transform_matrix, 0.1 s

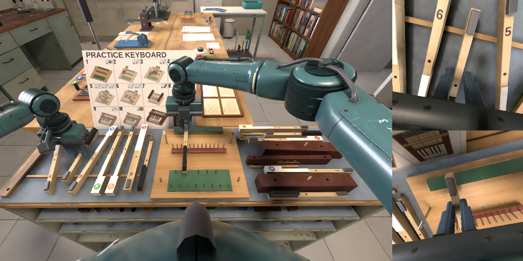R 529 36 80, -4 0 -100, 1 -100 0, 11. L 453 388 36, 0 0 -100, 0 100 0, 23. Base. Head 0 45. Camera 111 0 486, 71 0 -70, 0 -100 0
right matrix: 0.999 0.012 -0.039 0.529 0.011 -1.000 -0.004 0.036 -0.039 0.004 -0.999 0.080; gripper: 0.011
left matrix: -1.000 0.004 -0.003 0.453 0.004 1.000 0.002 0.388 0.003 0.002 -1.000 0.036; gripper: 0.023
base: 0.000 0.000 0.000
head: 0.001 0.780

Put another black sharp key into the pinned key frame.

right matrix: 0.999 0.014 -0.038 0.529 0.014 -1.000 -0.006 0.036 -0.038 0.005 -0.999 0.069; gripper: 0.000
left matrix: -1.000 0.004 -0.003 0.453 0.004 1.000 0.003 0.388 0.003 0.003 -1.000 0.036; gripper: 0.001
head: 0.002 0.780
